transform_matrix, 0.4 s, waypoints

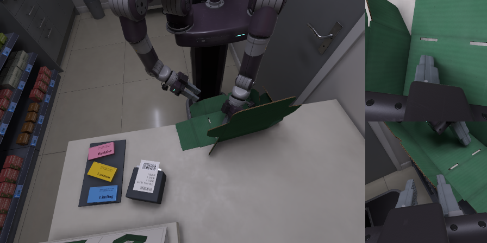R 340 -165 943, 35 73 -59, 93 -35 11, 35. L 503 -67 880, 48 -41 -77, -87 -10 -49, 0. Base. Camera 852 -238 1605, -50 -1 -87, 13 99 -9
right matrix: 0.121 0.931 0.345 0.340 0.586 -0.348 0.731 -0.165 0.801 0.114 -0.588 0.943; gripper: 0.035
left matrix: -0.126 -0.866 0.483 0.503 -0.907 -0.096 -0.410 -0.067 0.402 -0.490 -0.774 0.880; gripper: 0.000
base: 0.000 0.000 0.000

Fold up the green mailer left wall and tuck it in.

right matrix: -0.457 0.746 0.484 0.332 0.710 -0.021 0.704 -0.117 0.535 0.665 -0.520 0.923; gripper: 0.040
left matrix: -0.123 -0.871 0.475 0.501 -0.907 -0.095 -0.410 -0.067 0.402 -0.482 -0.779 0.876
